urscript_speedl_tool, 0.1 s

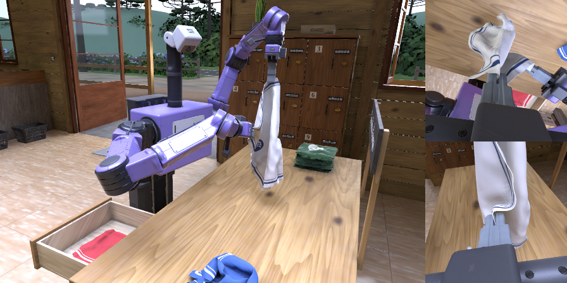R 143 282 1045, 53 34 78, 84 -11 -53, 2. L 224 95 1147, 0 100 -3, -29 -3 -96, 2. Base. Camera 1414, 1 29 96, 100 -2 0

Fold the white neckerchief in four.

speedl(in_tool([0.030, 0.027, -0.114, 0.05, -0.44, 0.05]), a=5) # right
rq_move(255) # right
speedl(in_tool([0.013, 0.014, 0.029, -0.04, -0.03, -0.35]), a=5) # left
rq_move(255) # left
set_base([0.000, 0.000, 0.00])
